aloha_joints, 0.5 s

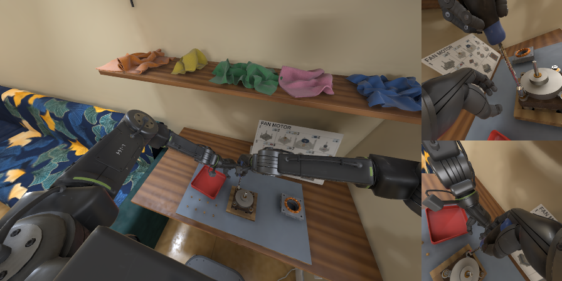R joints 89 27 -111 111 47 -53 82, 474 14 247, -10 9 -99, 92 40 -5, 19, tips 12 22 104, 19 51 105, 5 56 105, -8 36 46, -18 35 43. L joints 82 28 -133 81 44 12 56, 517 45 126, -7 -32 -94, -59 78 -22, 26, tips 12 -20 104, 20 -59 106, 5 -58 105, -8 -34 55, -18 -33 50. Torso joints 841. Base. Camera 131 27 753, 66 23 -71, 33 -94 0
[1.432, 0.482, -2.318, 1.417, 0.762, 0.203, 0.980, 0.32, 0.012, -0.020, 0.104, 0.020, -0.059, 0.106, 0.005, -0.058, 0.105, -0.008, -0.034, 0.055, -0.018, -0.033, 0.050, 1.559, 0.464, -1.936, 1.939, 0.815, -0.927, 1.436, 0.23, 0.012, 0.022, 0.104, 0.019, 0.051, 0.105, 0.005, 0.056, 0.105, -0.008, 0.036, 0.046, -0.018, 0.035, 0.043, 0.841, 0.000, 0.000, 0.000]

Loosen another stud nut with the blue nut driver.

[1.433, 0.480, -2.319, 1.414, 0.755, 0.205, 0.989, 0.32, 0.012, -0.020, 0.104, 0.020, -0.059, 0.105, 0.005, -0.059, 0.105, -0.008, -0.034, 0.056, -0.018, -0.033, 0.049, 1.560, 0.470, -1.925, 1.644, 1.882, -0.679, -0.385, 0.05, 0.012, 0.031, 0.102, 0.019, 0.049, 0.104, 0.005, 0.050, 0.103, -0.009, 0.035, 0.047, -0.018, 0.035, 0.043, 0.841, 0.000, 0.000, 0.000]
